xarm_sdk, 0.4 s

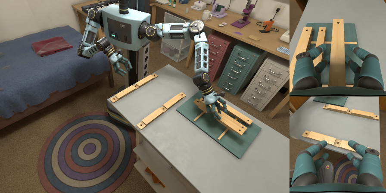R 286 176 917, 0 77 -64, 100 0 1, 50, tips 19 -33 131, 19 33 131, -19 33 131, -19 -33 131. L 311 802 890, 24 72 -65, 95 -32 0, 52, tips 19 34 131, 19 -34 131, -19 -26 134, -19 26 134. Base. Camera 1019 700 1625, -61 -31 -73, -49 87 3
right.set_servo_cartesian([286.1, 175.8, 916.6, 179.5, -50.3, 90.4])
right.set_gripper_position(379)
right.move_thumb(18.6, -33.3, 131.3)
right.move_index(18.6, 32.7, 130.9)
right.move_middle(-18.6, 32.7, 130.9)
right.move_ring(-18.6, -32.6, 130.9)
left.set_servo_cartesian([310.5, 802.3, 890.1, 179.7, -49.3, 71.8])
left.set_gripper_position(392)
left.move_thumb(18.6, 33.9, 131.1)
left.move_index(18.6, -33.9, 131.3)
left.move_middle(-18.6, -26.0, 134.5)
left.move_ring(-18.6, 25.5, 134.0)
base.move(0.0, 0.0, 0.0)

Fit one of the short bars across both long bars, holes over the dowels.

right.set_servo_cartesian([286.1, 175.5, 916.6, 179.4, -50.3, 90.4])
right.set_gripper_position(378)
right.move_thumb(18.6, -32.7, 130.6)
right.move_index(18.6, 33.1, 130.8)
right.move_middle(-18.6, 33.1, 130.8)
right.move_ring(-18.6, -33.1, 130.8)
left.set_servo_cartesian([343.3, 724.5, 891.3, 179.8, -49.3, 71.7])
left.move_thumb(18.6, 34.4, 131.0)
left.move_index(18.6, -34.3, 131.3)
left.move_middle(-18.6, -13.2, 132.0)
left.move_ring(-18.6, 13.7, 131.5)
base.move(0.2, -0.3, 0.0)
